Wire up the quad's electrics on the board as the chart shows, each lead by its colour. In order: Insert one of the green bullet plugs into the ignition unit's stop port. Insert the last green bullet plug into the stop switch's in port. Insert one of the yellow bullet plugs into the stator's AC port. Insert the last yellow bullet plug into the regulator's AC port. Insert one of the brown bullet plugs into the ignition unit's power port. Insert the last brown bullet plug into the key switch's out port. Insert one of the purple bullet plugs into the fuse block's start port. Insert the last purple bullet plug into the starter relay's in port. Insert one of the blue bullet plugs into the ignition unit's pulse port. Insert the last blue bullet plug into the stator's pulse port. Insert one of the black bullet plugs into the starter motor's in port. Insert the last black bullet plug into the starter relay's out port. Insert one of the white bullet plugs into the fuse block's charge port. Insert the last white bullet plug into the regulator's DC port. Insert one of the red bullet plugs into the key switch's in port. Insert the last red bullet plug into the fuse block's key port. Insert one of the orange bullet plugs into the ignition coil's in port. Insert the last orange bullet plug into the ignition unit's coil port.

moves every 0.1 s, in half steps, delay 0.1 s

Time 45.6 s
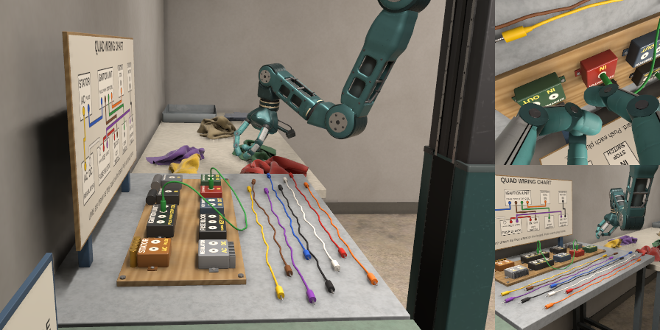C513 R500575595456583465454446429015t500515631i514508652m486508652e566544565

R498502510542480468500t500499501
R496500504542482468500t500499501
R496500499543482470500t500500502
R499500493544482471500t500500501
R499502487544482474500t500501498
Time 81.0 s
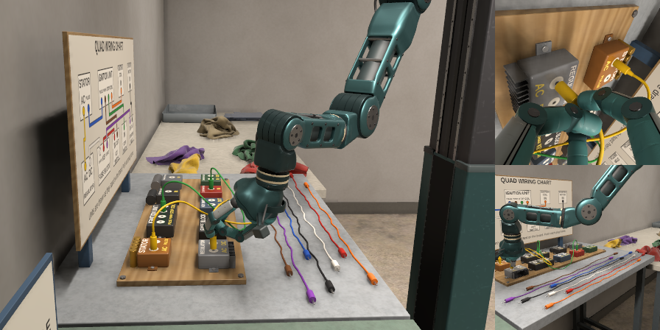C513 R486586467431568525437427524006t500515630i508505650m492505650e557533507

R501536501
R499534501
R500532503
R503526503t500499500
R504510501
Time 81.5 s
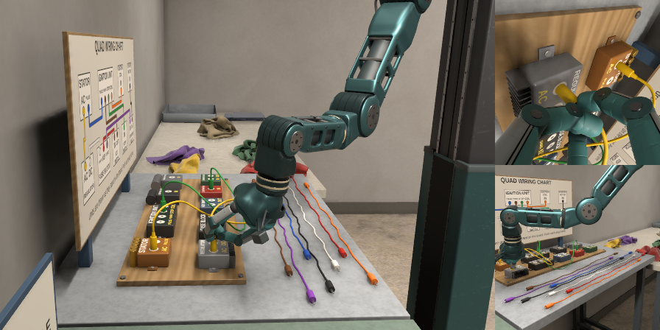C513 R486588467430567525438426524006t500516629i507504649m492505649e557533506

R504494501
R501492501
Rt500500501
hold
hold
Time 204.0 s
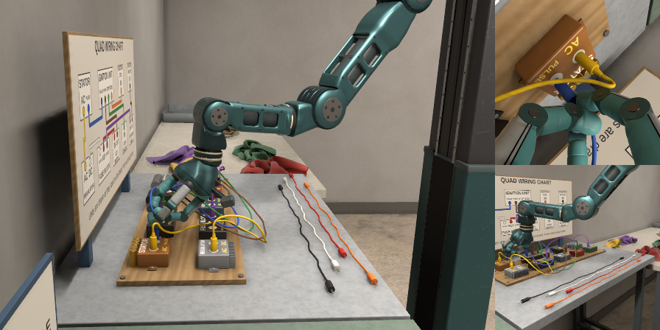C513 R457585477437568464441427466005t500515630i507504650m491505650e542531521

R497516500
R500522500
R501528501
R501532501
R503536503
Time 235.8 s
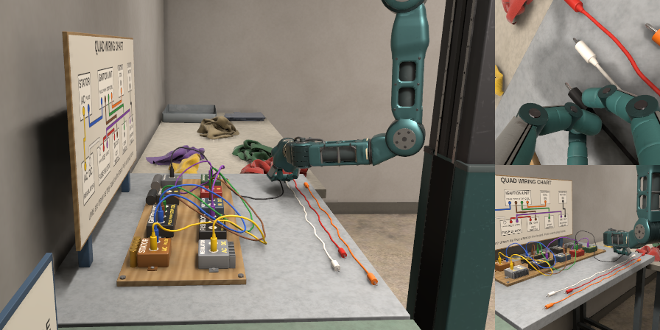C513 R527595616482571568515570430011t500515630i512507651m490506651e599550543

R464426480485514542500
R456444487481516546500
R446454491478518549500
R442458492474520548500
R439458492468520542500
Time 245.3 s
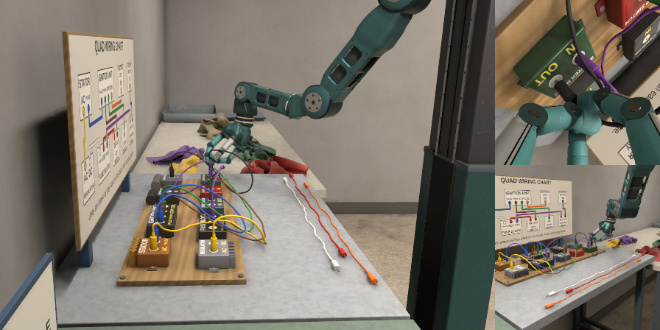C513 R475585606436568463441427466005t500514631i508504650m492505650e552534579

R499508501
R500514500
R501520499
R501524499
R501530499
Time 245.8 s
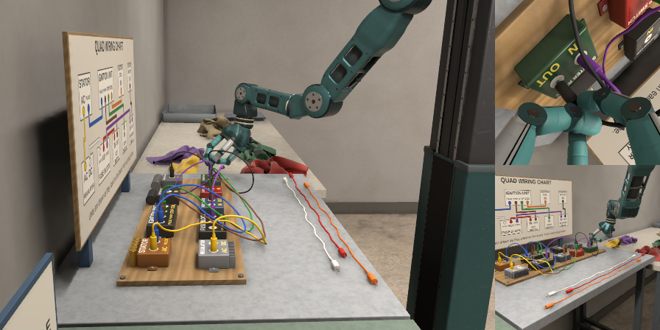C513 R474586606436567464442426466005t500515630i507504649m492505649e551533579

R501534499
R501536499
R501530499
R503526500t500501499
R503510500
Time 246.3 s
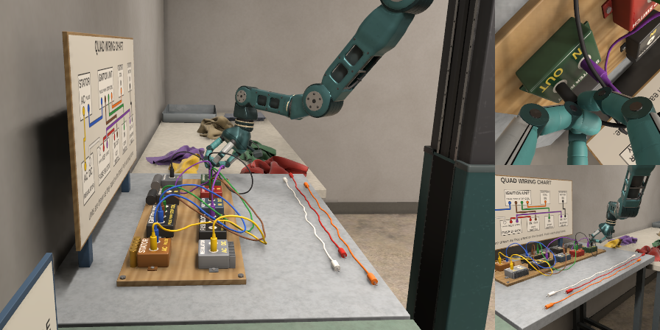C513 R474588606435567464443426465005t500514630i508504649m492505649e551533579

R503494500
R500494500
R500496500
hold
hold
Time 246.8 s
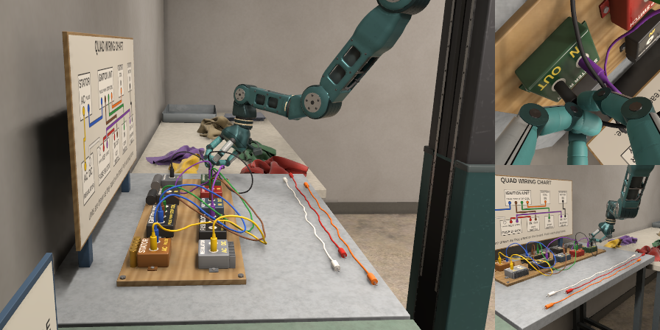C513 R474587606437568463441427466005t500515630i507504649m492505649e552534579

hold
Rt500500502i501501498m499500498
Ri510506499m490506499
Rt500499502
R503498500t500499502i511506499m490506500
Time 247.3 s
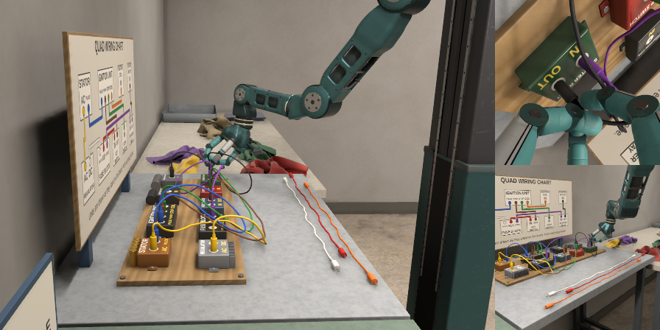C513 R474587606436568464441427466013t500515631i512507648m487507648e552533579

Rt500499502i502501502m498501502
Rt500499502i498499503m502499503
Rt500499501i495497503m505497503
Rt500500498i496498502m504498502
hold
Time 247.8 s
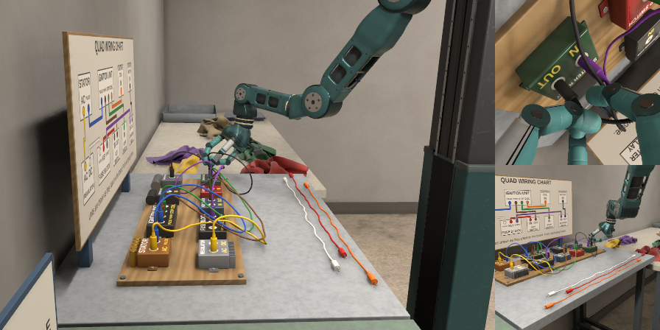C513 R475587606436568464441427466017t500515632i515509651m485509652e552533579

Rt500500498
hold
hold
hold
hold
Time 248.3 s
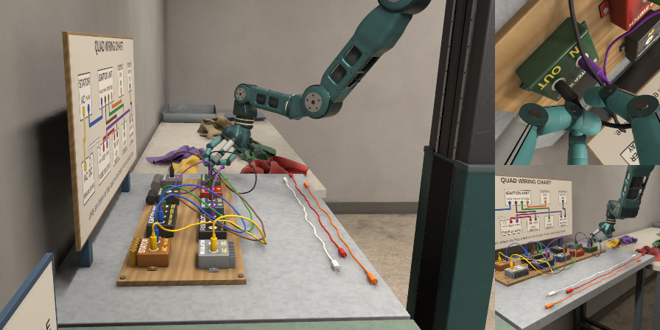C513 R475587606436568463441427466014t500514630i514508652m486508652e552533579

hold
Rt500500501
R500498500
R513486507t500500501
R528470517499500501500t500500501
R550448529496500507500t500500501
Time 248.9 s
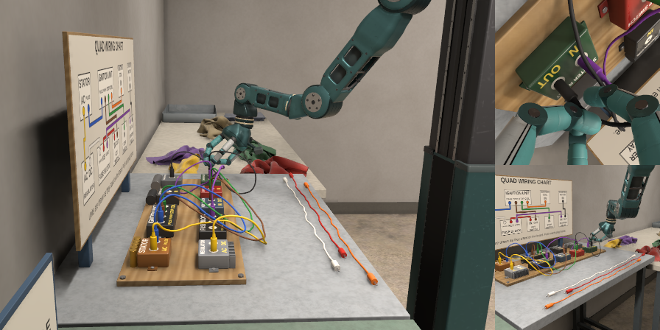C513 R475586607436568464441427466014t500514631i514508652m486508652e552534579

R567432538493500513500t500499502
R581434544498494516500t500499502
R586446542508488514500
R570476529523484503500t500501497
R546506513537482489500
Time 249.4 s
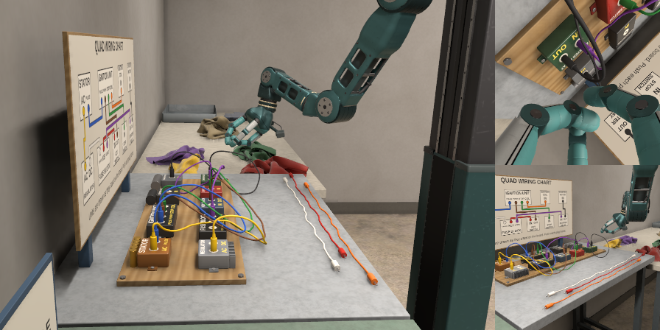C513 R493571616431562461450421464013t500513634i514508652m486508652e563537581

R530526502546480478500
R524530496547482474500t500500499
R525528498547482474500
R530526499547482474500
R531524498546482475500
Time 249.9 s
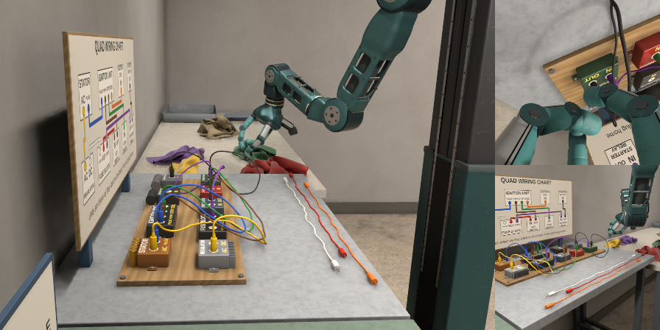C513 R503576618449583479448450431014t500515630i514508652m486508652e566542573

R531522498546482475500
R533520496546482475500t500500501
R533518496547482474500
R535516496546480472500t500500501
R538514496546480472500t500500501
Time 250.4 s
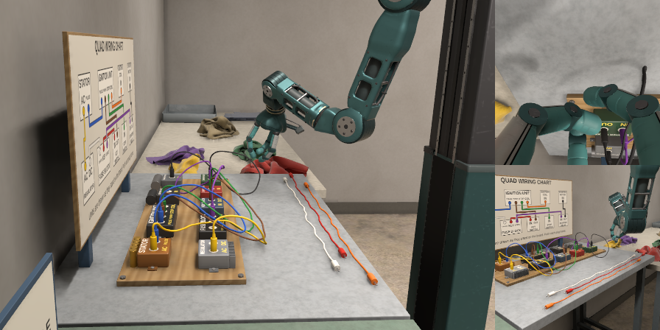C513 R512582618471595510455495411014t500515631i514508652m486508652e571547560

R541512496544480474500t500500502
R541510496544480474500t500499502
R544508496544480474500t500499502
R544508496544478474500t500500501
R544508496541478474500t500501497
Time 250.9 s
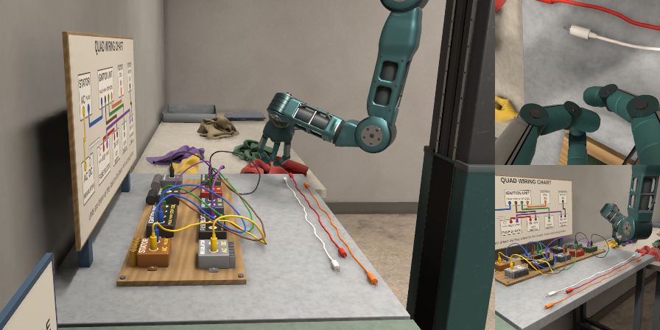C513 R523584619489589544476540412014t500514633i514508652m486508652e584550549

R541510496540480475500
R535520496533482479500
R528534498524486485500t500500499
R517530500516492490500
hold
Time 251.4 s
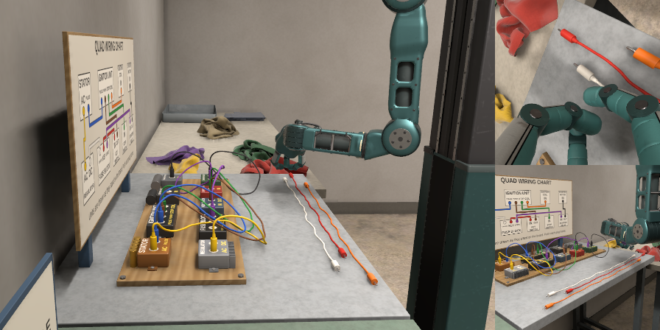C513 R533588618496573569502569427014t500515630i514508652m486508652e597550543

R500502500
hold
R501500501t500500501
R500510517
R499522537500498500500t500500501
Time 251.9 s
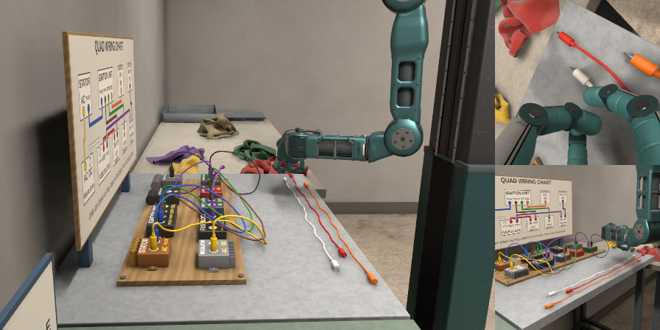C513 R534590619496571571504571430014t500515630i514508652m486508652e598550543

R498532547500496500500t500499501
R498538547t500499501
R498534533500498500500t500499502
R498528518
R501522507
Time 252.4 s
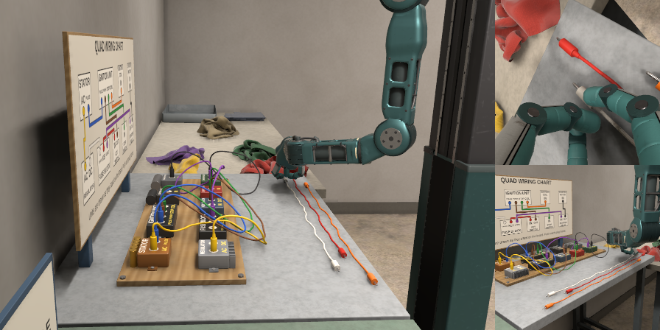C513 R534597628495571571505571429014t500514632i514508652m486508652e593550545

R501516501t500501497
R500508500
Ri500500501m500500501
hold
R500504500i501500502m499501502
Ri496498501m504498501
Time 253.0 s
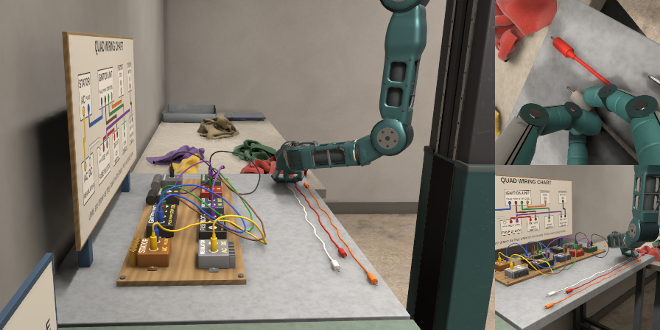C513 R533601629494570571505571430014t500515630i513508652m487508652e591550545

Ri480489487m520489487
hold
Ri482490487m518490487
Rt500500501i483491489m517491489
Ri483491489m517491489
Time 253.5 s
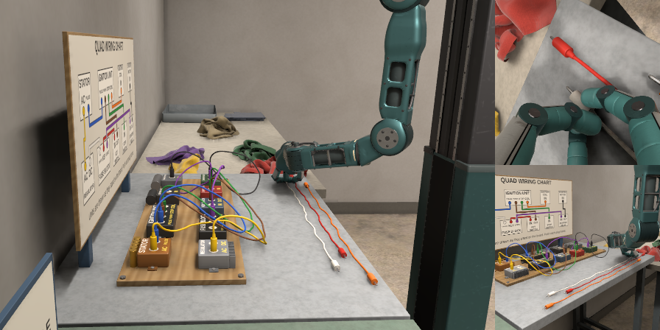C513 R533601629494570571505571430010t500515631i511507652m489506652e591550545

Rt500500501i483491489m517491489
Rt500500501i483491489m517491489
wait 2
R499478493
R495452483497498503500
R478430466496496513500
R458422448493496521500
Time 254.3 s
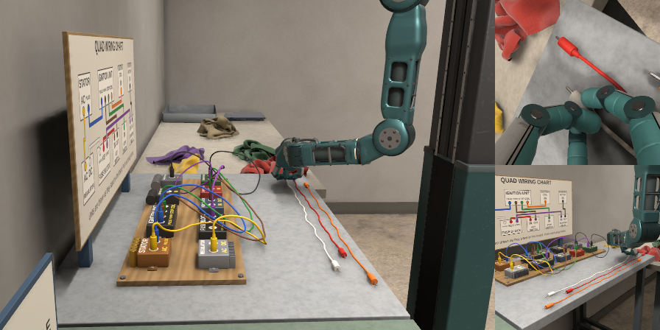C513 R533597628494571570505570429010t500514632i511507652m489506652e593550544

R435426435490494532500
R416436431485490542500
R408446428482488548500
R411448425481486549500
R421450421478486549500
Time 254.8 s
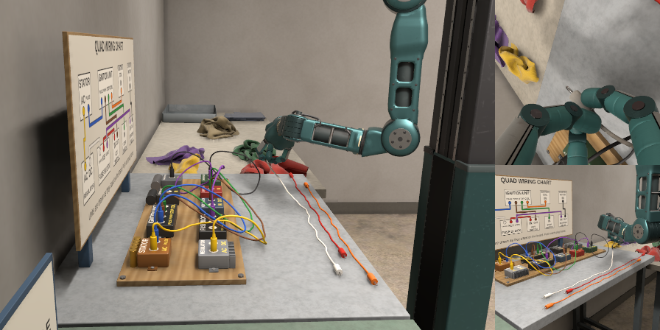C513 R515579612467572561490562422010t500515632i511507652m489506652e596550544

R433452420475484549500
R446460416474482548500
R456470412474480545500
R466480410470478543500
R473490409467478541500
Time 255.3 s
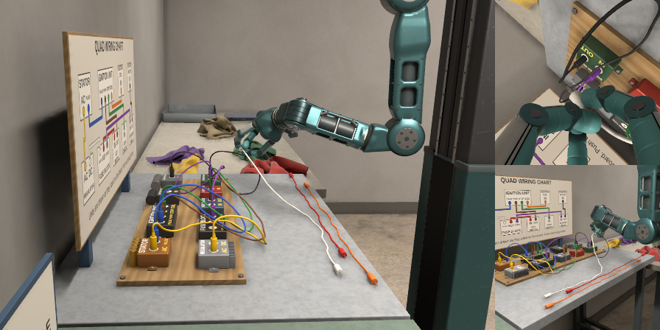C513 R497568589431560539481536409010t500515632i511507652m489506652e599550545

R477496408464478538500
R479500403463476533500
R482502404459478529500
R486502402454480525500
R489502402450482520500
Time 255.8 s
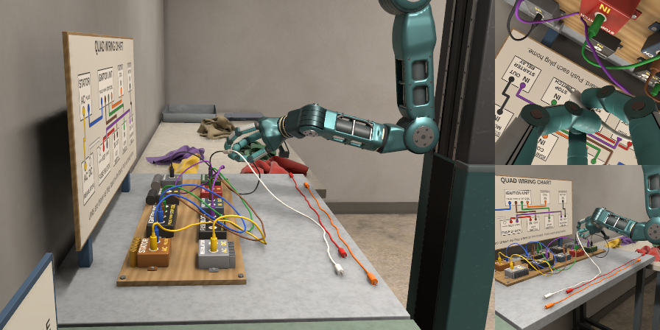C513 R490566564409541506493500400010t500514632i511507652m489506652e607549547

R494500402446486513500
R500498408445492503500
R504496412446496496500
R503494417446498488500
R503494422447502482500
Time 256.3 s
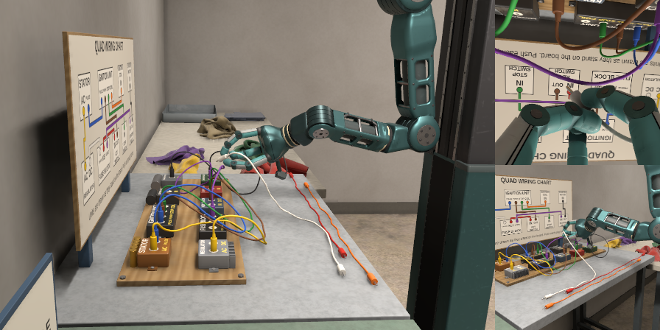C513 R489565538406529482503454411010t500515632i511507652m489506652e607549550

R500490425449504477500
R498492429452504471500
R497492431454504470500
R497492433455504468500
R500492436455504465500
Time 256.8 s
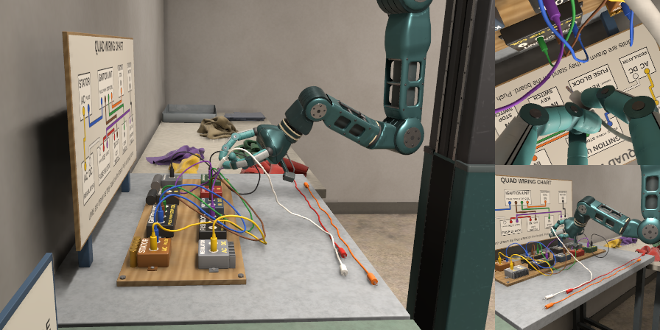C513 R490564519412537471487421440010t500515632i511507652m489506652e596550548

R500498439458504463500
R499520445465506458500
R498544452474504456500
R495568466489502460500
R493580482503500466500
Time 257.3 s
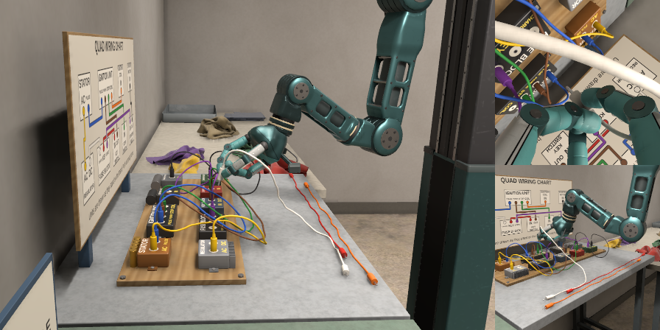C513 R490568503426554460455416470010t500514632i511507652m489506652e581550542

R494574491509500475500
R496556496507500482500
R499530499504500490500
R500510500
hold
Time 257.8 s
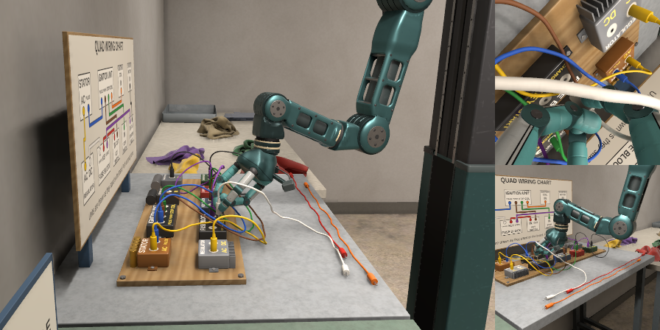C513 R489584500438569463439428467010t500515632i511507652m489506652e573548539

hold
hold
hold
hold
hold
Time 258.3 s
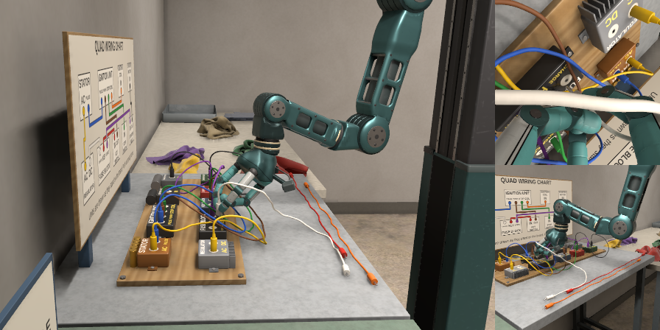C513 R489584500438569463439428467010t500515632i511507652m489506652e573548539

hold
hold
hold
hold
hold
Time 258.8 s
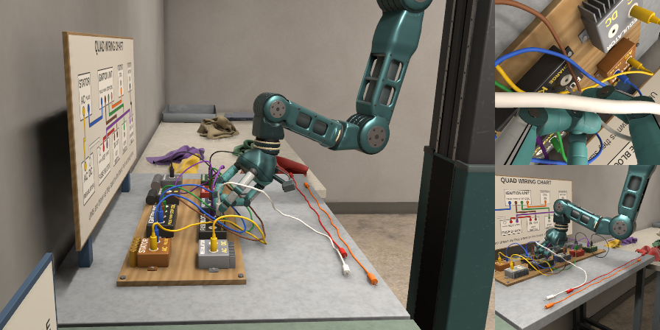C513 R489584500438569463439428467010t500515632i511507652m489506652e573548539

hold
hold
hold
hold
R500506500
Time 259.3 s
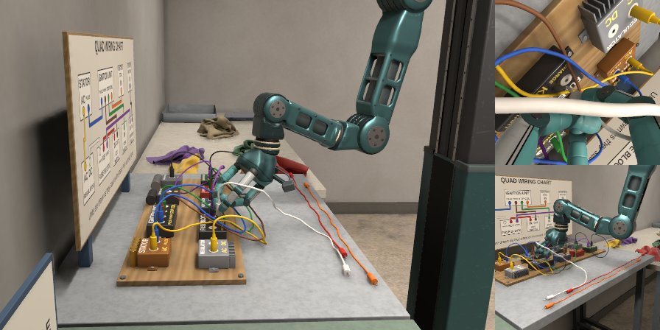C513 R489584500438569463439428467010t500515632i511507652m489506652e573548539

R500514500
R500516500501500501500
R497512500
R493506498
R489502494
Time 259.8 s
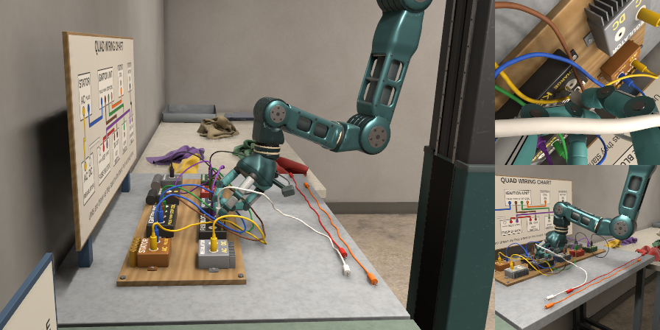C513 R489587500438569463439428467010t500515632i511507652m489506652e574548539

R485500493
R485500493
hold
hold
R500500500
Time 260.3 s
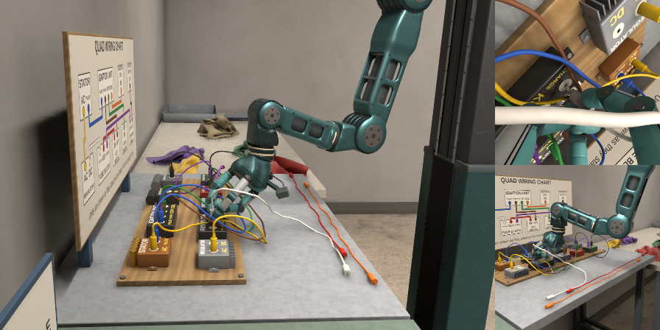C513 R486587499438569463439428467010t500515632i511507652m489506652e571548538

hold
hold
R500502500
R500506500
R500508500
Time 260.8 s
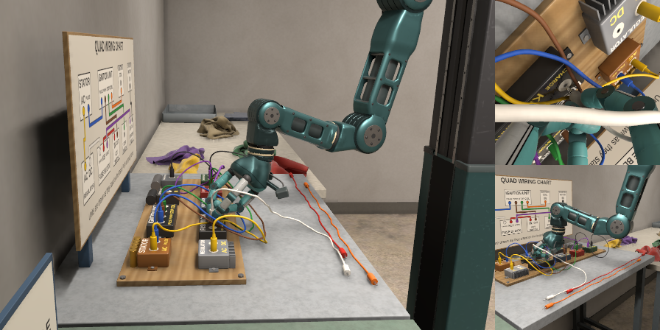C513 R486587499438569463439428467010t500515632i511507652m489506652e571548538

R500510500
R500512500
R501512501
R501510501
hold
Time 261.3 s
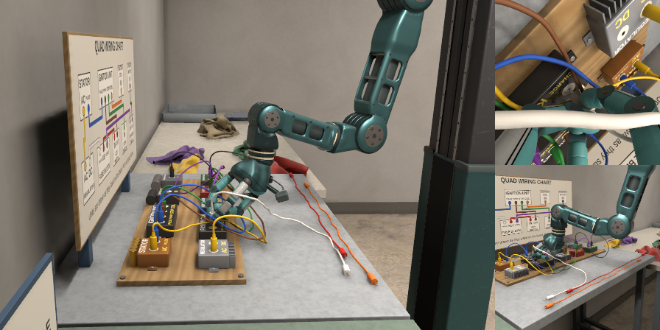C513 R486589499438569463440427467010t500515632i511507651m489506651e571548538

R500508500
hold
hold
hold
Rt500499501i498499498m502499497
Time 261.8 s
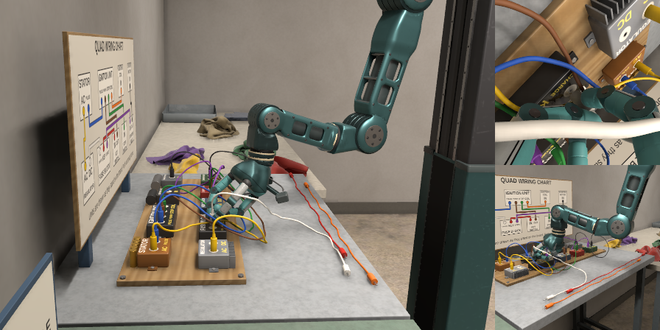C513 R486590499438569463440428467010t500515632i511507651m489506651e572548538

Rt500499502i507504500m490506499
Rt500500501i509505500
Rt500500496i509505499m489506499
Rt500501496i501501500m499501501
Ri497498501m504498502
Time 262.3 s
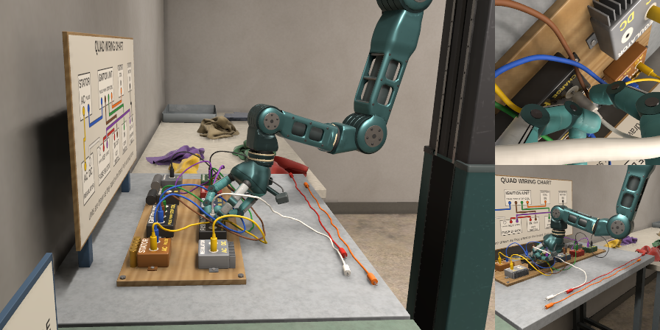C513 R486590499438569463439428467025t500514631i520512651m478512650e572548538

Ri495497501m506497502
Ri497498501
hold
hold
R499488499t500500501
R499478499
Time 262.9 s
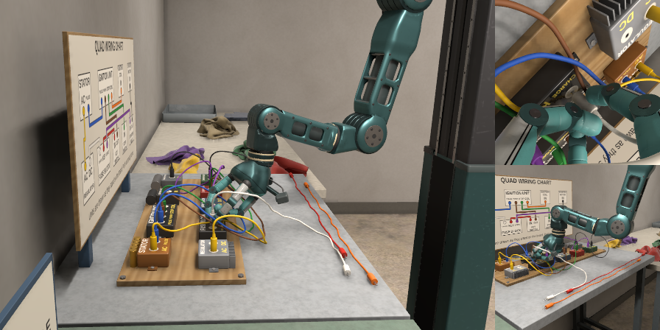C513 R486590499438569463439428467018t500515629i516509652m484509652e571548538

R496476496500500503500t500500501
R494480497t500499501
R494486497501500501500t500499501
R496492499501500501500t500499502
hold
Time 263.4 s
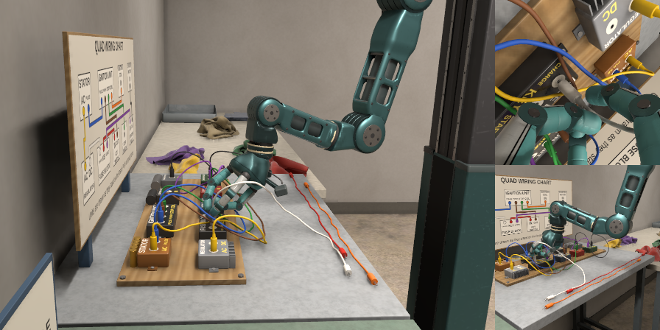C513 R485585498437569463440427466017t500514631i516509652m484509652e570547537

Rt500500502
Rt500501500
Rt500501497
Ri492495500m509495500
Ri483490492m517490493
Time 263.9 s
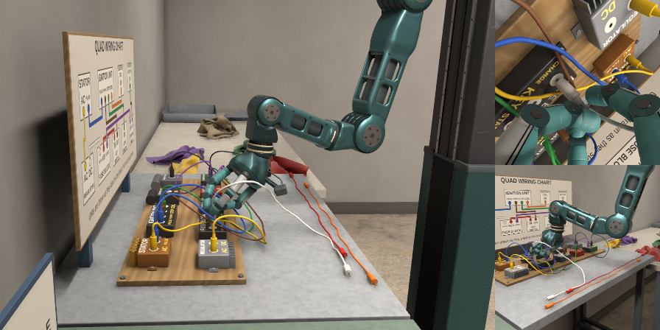C513 R484585498437568464441427466017t500514632i515509652m484509652e570547537

Rm517490492
Ri483490487m513493491
Ri481489486m519489486
Rm519489486
hold
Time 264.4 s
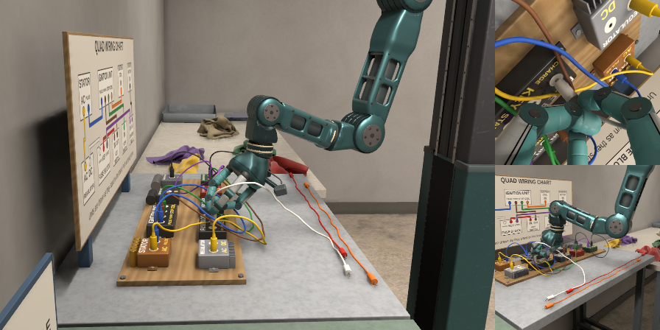C513 R484585498437568464441427466005t500514630i508505650m493504650e570547537

hold
Rt500500501
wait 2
R499504499
R497508497
R499514499
